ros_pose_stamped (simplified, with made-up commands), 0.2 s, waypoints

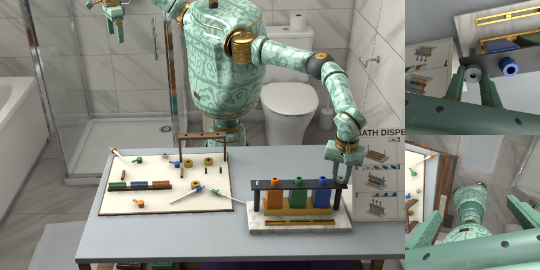R 442 -118 419, 0 0 -100, 0 -100 0, 110. L 50 791 146, -1 -1 -100, 62 -79 1, 25. Base. Camera 946 1614 1032, -38 -76 -53, -88 47 -3
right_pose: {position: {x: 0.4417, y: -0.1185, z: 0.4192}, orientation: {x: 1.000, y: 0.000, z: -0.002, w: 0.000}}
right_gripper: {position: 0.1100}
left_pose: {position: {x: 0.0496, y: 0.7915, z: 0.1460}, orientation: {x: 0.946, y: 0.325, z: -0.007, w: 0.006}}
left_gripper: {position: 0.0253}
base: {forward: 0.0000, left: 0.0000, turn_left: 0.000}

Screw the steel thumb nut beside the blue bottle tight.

right_pose: {position: {x: 0.4427, y: -0.1181, z: 0.4189}, orientation: {x: 1.000, y: 0.000, z: -0.003, w: 0.000}}
left_pose: {position: {x: 0.0544, y: 0.7927, z: 0.1466}, orientation: {x: 0.997, y: 0.078, z: 0.003, w: 0.006}}
left_gripper: {position: 0.0194}
base: {forward: 0.0001, left: 0.0000, turn_left: -0.001}
